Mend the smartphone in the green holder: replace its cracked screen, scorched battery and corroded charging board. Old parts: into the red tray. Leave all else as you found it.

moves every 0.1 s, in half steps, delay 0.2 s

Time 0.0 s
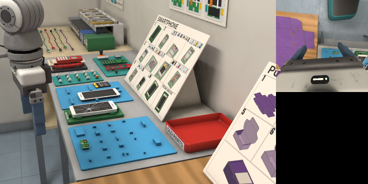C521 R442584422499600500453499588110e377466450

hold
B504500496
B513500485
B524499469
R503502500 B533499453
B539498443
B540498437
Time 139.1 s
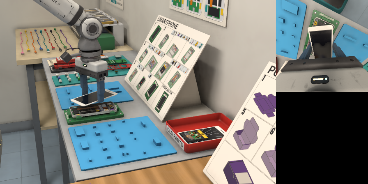C521 R461610516499600499437500577072e391498485

R499506486500534500500
R499506489500526500500
R499508492500518500500
R500512494500510500500
R498516499
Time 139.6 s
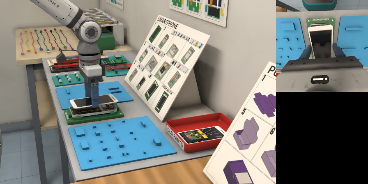C521 R461611512499600499466501594072e392498484

R500510500
hold
hold
hold
R500500500
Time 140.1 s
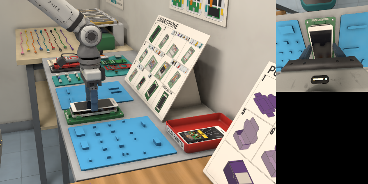C521 R461614511499600499469501595072e393498485

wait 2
R496506499
R493512499
R494512500
R500508500
R500504500
hold
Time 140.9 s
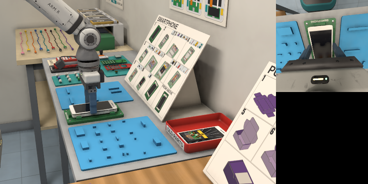C521 R460616511499600499469501595072e394499485

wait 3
R500502500502500501509
R500500500502500501514
R500500500500500500507
hold
R500500500500500500497
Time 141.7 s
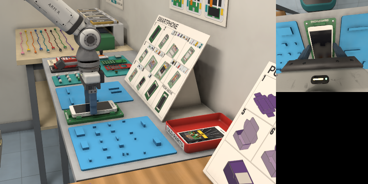C521 R460616511499600499469501595085e394499485

R500500500500500500497
hold
hold
hold
hold
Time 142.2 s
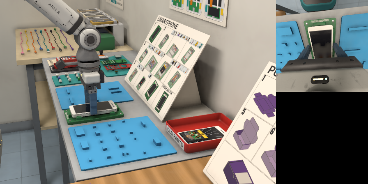C521 R460616511499600499469501595078e394499485

R500494500
R500488500
R506490502
R510498503500500500472
R509502502
hold
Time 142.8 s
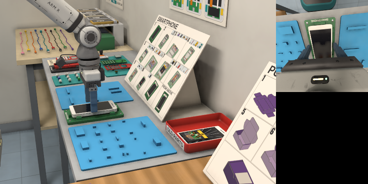C521 R461615512499600499469501595078e394499485

R500502500501500498500
R500506500
R500506500
R500506500
hold
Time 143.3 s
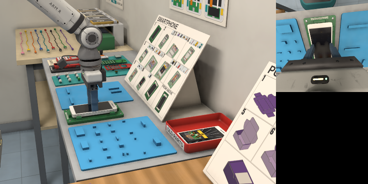C521 R461615512499600499469500595050e394499485

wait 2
R500496500
R498484499500500500540
R490464497500500500540
R480446493500500500540
R471430491500500500540
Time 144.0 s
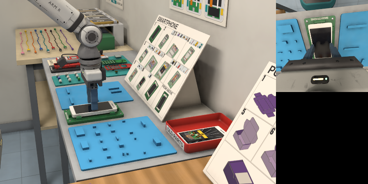C521 R461612512499600500469500595062e391498484

R465424489500500500540
R464428487
R468438488499500502500
R477454491
R482468493
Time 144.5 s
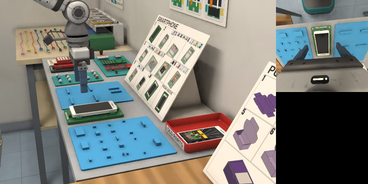C521 R452593509500600500469500595107e374494477

R490482497
hold
hold
hold
hold
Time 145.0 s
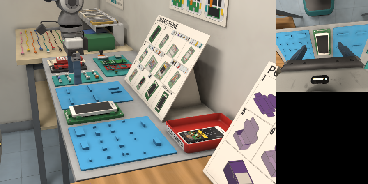C521 R450589508499600499469500595110e370494476

hold
hold
hold
hold
hold
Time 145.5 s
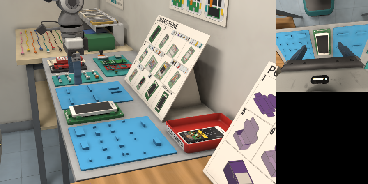C521 R450589508499600499469500595110e370494476

hold
hold
hold
hold
hold
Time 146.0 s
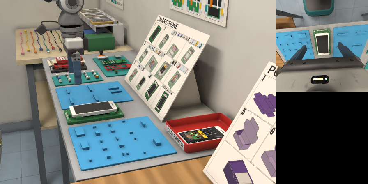C521 R450589508499600499469500595110e371494476

done
